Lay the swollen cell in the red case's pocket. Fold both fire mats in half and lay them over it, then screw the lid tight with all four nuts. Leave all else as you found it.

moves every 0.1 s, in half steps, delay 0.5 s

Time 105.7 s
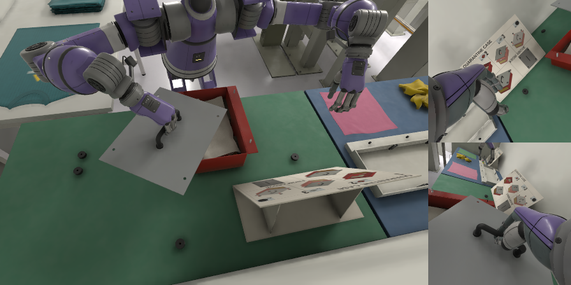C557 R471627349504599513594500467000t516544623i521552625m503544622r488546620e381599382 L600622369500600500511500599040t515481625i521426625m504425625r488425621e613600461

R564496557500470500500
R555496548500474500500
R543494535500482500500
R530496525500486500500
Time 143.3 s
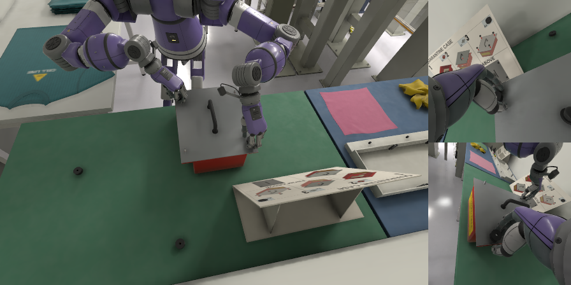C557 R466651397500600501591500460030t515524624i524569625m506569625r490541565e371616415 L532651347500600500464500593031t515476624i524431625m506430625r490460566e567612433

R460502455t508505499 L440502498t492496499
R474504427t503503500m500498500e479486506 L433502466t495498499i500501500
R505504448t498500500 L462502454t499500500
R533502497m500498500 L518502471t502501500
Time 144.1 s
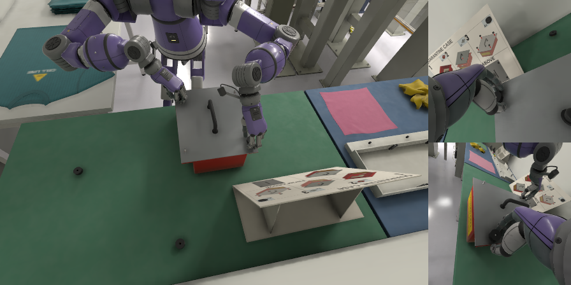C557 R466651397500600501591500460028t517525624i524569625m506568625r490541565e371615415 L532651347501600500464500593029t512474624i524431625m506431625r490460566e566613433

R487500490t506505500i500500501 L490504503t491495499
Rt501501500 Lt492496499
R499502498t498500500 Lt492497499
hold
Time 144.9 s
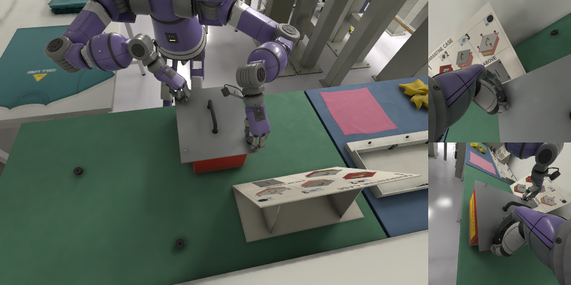C557 R469651401500600501591500459029t516525624i524569626m506569625r490541565e372616414 L536651349500600500464500593030t515476624i524431625m506431625r490460566e568612436

R500502500500502500500t501518495i499492498m500493497r500500498 Li500504500m500505500
R500502500500504500500t503534487i497484495m499486494r500500497 L500502500500504500500i500505500m501500500
R500502500500510500500t506543479i496478491m499480491r500500497 L500502500500510500500i500505500m500499500
R502502499500520500500m499481491r500500497 L500502500500520500500t501490498i499504499m500505498
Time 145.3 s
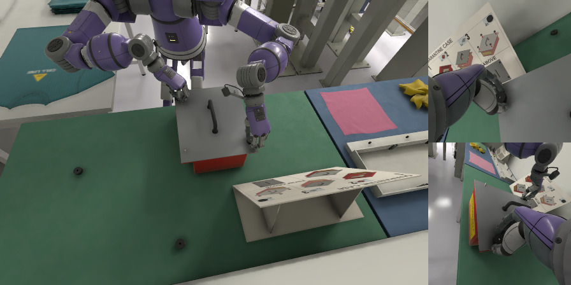C557 R468651401500600501591500459025t515526625i524565625m506566625r490541566e372616415 L536651349500600500465500594027t514476624i524435625m506435625r490460566e569612436

R500502497500528500500i497478491m499480491r500500497 L500504500500528500500t502473492i498511495m499514494r500500498e511486514
R500502497500532500500t508542479r500500497 L498504501500532500500t504459483i497519491m499520490r500500497
R500500497500532503500r500500497 L498502501500532500500t504457480i497522490m499520489r500500497
R500500497500532503500 L497502500501532502500t502459481r500500497
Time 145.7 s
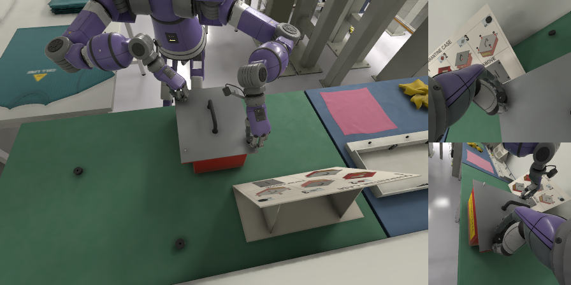C557 R468651401500600501590500456021t514529624i524564625m506565625r490541564e372616415 L537651349500600500468500595025t515477624i524438626m507437626r490460566e569611436

R500502497500532500500t513541479m498479490r500501497e519498492 L499502498500532500500i494520491r500500497
R499502496500534500500 L503500498500532500500i492517492m503519490r500500497
R498500497500534500500t516542479 L503500498500532500500r500499497
R498500497500534503500r500501499 L500500497500532500500
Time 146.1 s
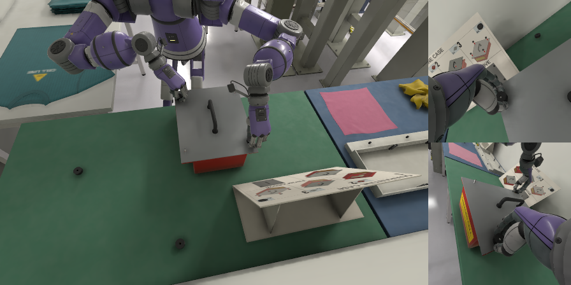C557 R469651402501600501580500440020t510529624i525563625m507565625r490541560e374618414 L537651349501600500487500599020t518474624i525438625m507440625r490459563e571609439

R498500497500532503500t518542478m496478489 L497502500500532500500t496461481i494521490m499518490r500499497
R498500497500534500500 L500502500500532500500
R498500497500530500500 L502500499500526500500
R498500497500522503500t519542478i495479491m500479490 L504500499500518500500t494461482i501521491m501519490r500499499
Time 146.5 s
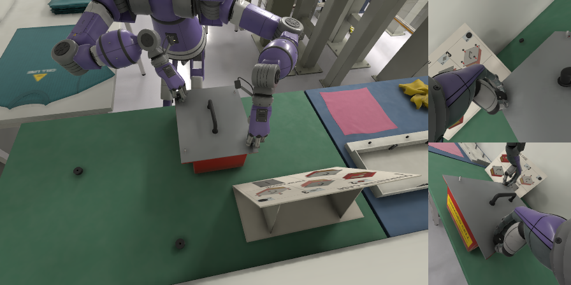C557 R469651401501600501562500421019t508530623i525561625m509565625r490542557e379618412 L537651349500600500512500599018t522472624i526439625m506440625r490459559e572608441

R498500497500514503500 L504500499500512500500
R498500497500512500500t520542478 L506500498499510498500t492462482m503519490
R499500498500512500500t521542477m497478489r500501499 L506500498499510498500
R499500498501514502500 L503500498500510500500
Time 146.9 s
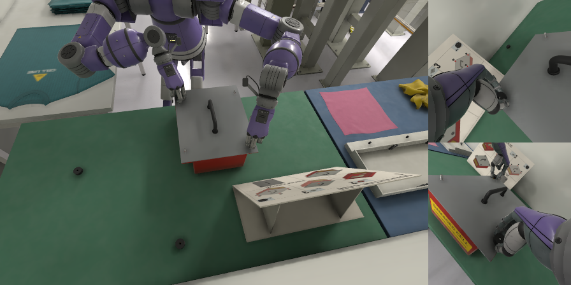C557 R469651402501600501546500411018t508530623i525562625m505565625r490543556e383619411 L536651349500600500532500595018t522472623i519439624m504440624r490458556e572608441

R499500498501514502500 L500502500500512500500t490461481i495519492m496518491
R500500500500514500500 L501502502500512500500
R500500500500512500500t521543477m495477488 L503500500500512500500
R502500499501512502500e514492495 L505500496500510500500t491461481m502521489
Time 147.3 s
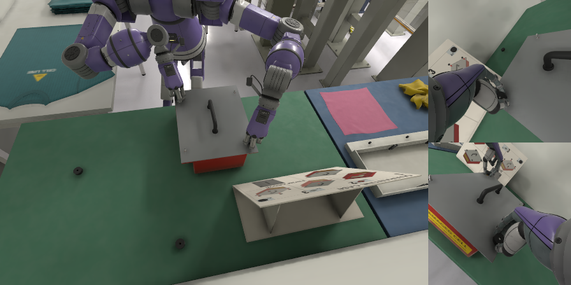C557 R469651401501600500536500407018t508530623i525561625m509565625r490543556e386620410 L536651349500600499541501591018t522472624i525440624m509440625r490457556e572609441

R502500499501512502500 L506500495500510500500
R500500500500512500500e511488494 L505500496500510500500t490461481
R500500500500514500500 L504502499499512498500m500519490
R500500500501514502500i495478490m496476488e512488493 L504502499499512498500
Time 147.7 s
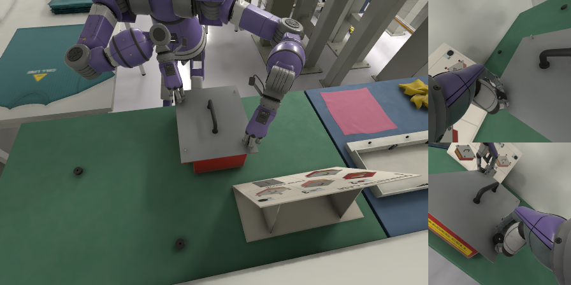C557 R468651401501600500529500404018t508530623i525562625m510565625r490544555e389620410 L536651350500600500548500588017t520472623i524440624m502440625r490457556e571609440

R500500500501514502500 L506500498500512500500
R499500498501514502500i494477490m499478489e511486494 L503500498502512499500
R504502499500512500500i491475488m505493497 L503502498502512499500
R507500499500512500500i487474487e514488495 L503502498500512500500
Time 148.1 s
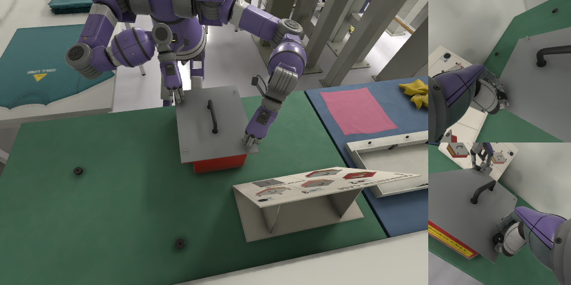C557 R468651401501600500523500403018t508530623i525562625m509565625r490544555e390619409 L536651350499600500553500585017t520472624i525440624m506440625r490457556e571609440

R507500499500512500500t519541477m503492496 L503502498500512500500
R506502498500512500500i492473488m502487494e516490495 L503502498500514500500
R506502498500512500500 L504500499500514500500i496518492m498518491
R508502497501512502500e515488493 L504500499500512500500
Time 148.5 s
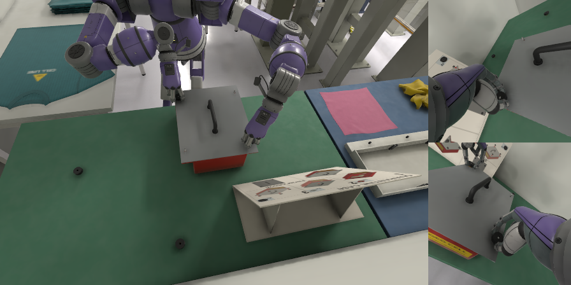C557 R467651401500600501514501401012t511531623i533560624m501556622r490544555e392617408 L536651350500600500559500580018t521473624i525440625m507440625r490457556e570610439

R508502497503512500500i490473487e516486495 L505502496500512500500m499519490
R508502497502512499500e515486496 L505502496500512500500m501521488
R508502497500512500500e515490496 L506500495500512500500m504522487
R508502497501514502500e518492497 L509500493500512500500
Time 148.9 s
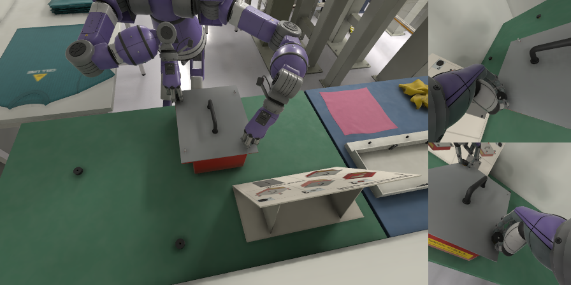C557 R467651402500600500506500400014t510532623i529563625m504560623r490544555e394614407 L536651350500600500566500575017t521472624i525440625m506440625r490457556e570610437

R508502497503514500500e518492497 L508500494500512500500i495516493m501521489
R506502498502514499500e515492496 L506500495499512498500
R506502498500512500500 L508500494499512498500m502521488
R506502495501512502500e516492498 L508502491500512500500i497518492m503522487
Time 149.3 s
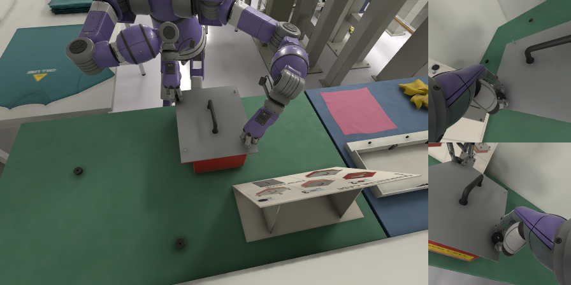C557 R468651402500600500500500400014t509532623i529563625m504560623r490544555e396611406 L536651350500600500572500570016t520472624i525442624m504440625r490457556e569611436

R506502495503514500500e516488498 L507500492500510500500
R505502496503514500500e516490498 L506502495499510498500m501520489
R502500499500496500500e498504501 L502502499500498500500m499518490
Lm500519490
